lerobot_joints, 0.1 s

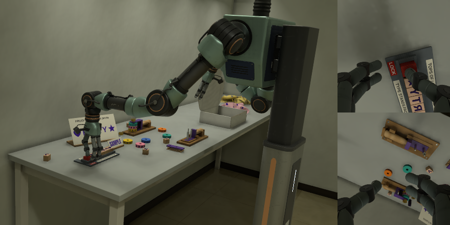R joints 5 21 132 17 -111 -107, 461 -301 1021, 41 -7 -91, -44 86 -27, 38, tips 0 -28 146, 12 27 147, -12 27 147. L joints 31 13 57 11 -88 161, 568 358 808, 0 0 -100, 98 -21 0, 37, tips 0 26 145, 12 -27 146, -12 -27 147. Torso joints 784. Base. Camera -508 1377 1346, 55 -80 -22, -81 -58 8
{"right_j1.pos": 4.6, "right_j2.pos": 20.8, "right_j3.pos": 132.4, "right_j4.pos": 16.7, "right_j5.pos": -110.8, "right_j6.pos": -107.4, "right_grip.pos": 30, "right_thumb_x.pos": 0.0, "right_thumb_y.pos": -28.5, "right_thumb_z.pos": 145.6, "right_index_x.pos": 11.5, "right_index_y.pos": 26.9, "right_index_z.pos": 146.7, "right_middle_x.pos": -11.5, "right_middle_y.pos": 26.9, "right_middle_z.pos": 146.7, "left_j1.pos": 30.6, "left_j2.pos": 13.4, "left_j3.pos": 57.3, "left_j4.pos": 11.4, "left_j5.pos": -88.4, "left_j6.pos": 160.7, "left_grip.pos": 29, "left_thumb_x.pos": 0.0, "left_thumb_y.pos": 26.4, "left_thumb_z.pos": 144.5, "left_index_x.pos": 11.5, "left_index_y.pos": -27.1, "left_index_z.pos": 146.5, "left_middle_x.pos": -11.5, "left_middle_y.pos": -27.2, "left_middle_z.pos": 147.0, "t1.pos": 783.5, "forward.pos": 0.0, "left.pos": 0.0, "turn_left.pos": 0.0}

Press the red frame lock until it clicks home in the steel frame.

{"right_j1.pos": 4.9, "right_j2.pos": 20.2, "right_j3.pos": 132.1, "right_j4.pos": 16.1, "right_j5.pos": -111.1, "right_j6.pos": -108.0, "right_grip.pos": 31, "right_thumb_x.pos": 0.0, "right_thumb_y.pos": -28.2, "right_thumb_z.pos": 145.5, "right_index_x.pos": 11.5, "right_index_y.pos": 26.6, "right_index_z.pos": 147.0, "right_middle_x.pos": -11.5, "right_middle_y.pos": 26.6, "right_middle_z.pos": 147.0, "left_j1.pos": 30.9, "left_j2.pos": 13.2, "left_j3.pos": 54.8, "left_j4.pos": 11.2, "left_j5.pos": -86.3, "left_j6.pos": 160.3, "left_grip.pos": 30, "left_thumb_x.pos": 0.0, "left_thumb_y.pos": 28.1, "left_thumb_z.pos": 145.2, "left_index_x.pos": 11.5, "left_index_y.pos": -27.2, "left_index_z.pos": 146.4, "left_middle_x.pos": -11.5, "left_middle_y.pos": -27.1, "left_middle_z.pos": 147.1, "t1.pos": 783.1, "forward.pos": 0.0, "left.pos": 0.1, "turn_left.pos": 0.0}
